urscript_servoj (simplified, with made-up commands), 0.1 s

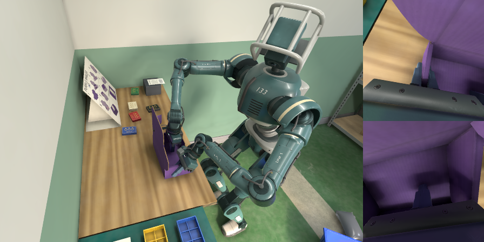R joints 90 19 -112 90 -91 65 -110, 463 -46 15, 5 5 -100, 3 -100 -4, 0. L joints 61 35 -84 111 27 -81 80, 499 107 30, 61 2 -80, 3 -100 0, 9. Torso joints 363. Base. Camera 697 683 832, -27 -73 -63, -95 30 6
right: servoj([1.5784, 0.3309, -1.9595, 1.5775, -1.5925, 1.1286, -1.9168])
right: rq_move(255)
left: servoj([1.0583, 0.6060, -1.4605, 1.9380, 0.4793, -1.4135, 1.4035])
left: rq_move(233)
set_torso([0.363])
set_base([0.000, 0.000, 0.0000])

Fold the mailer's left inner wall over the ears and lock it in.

right: servoj([1.5530, 0.3245, -1.9742, 1.5622, -1.6080, 1.1085, -1.9171])
right: rq_move(254)
left: servoj([1.0678, 0.6087, -1.4531, 1.9575, 0.4701, -1.4260, 1.3987])
left: rq_move(207)
set_torso([0.361])
